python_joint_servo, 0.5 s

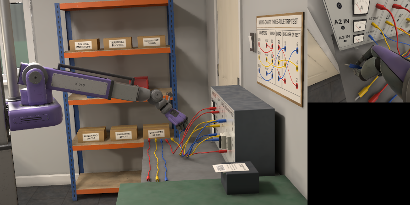R joints 2 75 110 -24 -38 88, 763 -48 863, 41 32 -85, 45 -89 -12, 0, tips 15 37 121, 18 59 122, 7 33 70, -8 28 64, -17 31 57. Torso joints 697. Base. Camera -71 -1974 1391, 32 93 -18, 94 -34 -5
arm.servo_j([0.035, 1.303, 0.110, -0.423, -0.668, 1.531])
arm.gripper.move(0.000)
arm.move_thumb(0.015, 0.037, 0.121)
arm.move_index(0.018, 0.059, 0.122)
arm.move_middle(0.007, 0.033, 0.070)
arm.move_ring(-0.008, 0.028, 0.064)
arm.move_little(-0.017, 0.031, 0.057)
torso.move(0.697)
base.move(0.000, 0.000, 0.000)

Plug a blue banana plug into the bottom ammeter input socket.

arm.servo_j([-0.037, 1.346, 0.182, -0.643, -1.016, 2.093])
arm.move_thumb(0.017, 0.051, 0.116)
arm.move_index(0.019, 0.045, 0.117)
arm.move_ring(-0.008, 0.029, 0.064)
arm.move_little(-0.016, 0.031, 0.058)
